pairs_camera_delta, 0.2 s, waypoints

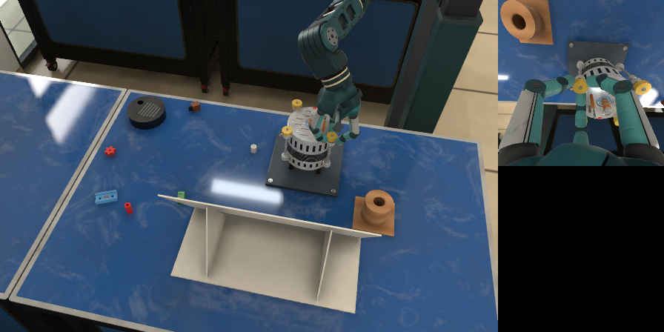R 196 -73 1087, 0 63 78, -77 -49 40, 22, tips 0 -20 151, 16 9 151, -16 9 152. Base. Camera 981, -1 -63 -78

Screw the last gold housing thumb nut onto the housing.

position x=+1 y=+1 z=+0 rotation rx=+0.2 ry=-2.5 rz=-3.8 grip=-16 thumb thumb_x=+0 thumb_y=+6 thumb_z=-3 index index_x=-9 index_y=-5 index_z=-5 middle middle_x=+9 middle_y=-6 middle_z=-5 | base forward=+0 left=+0 turn_left=+0.0
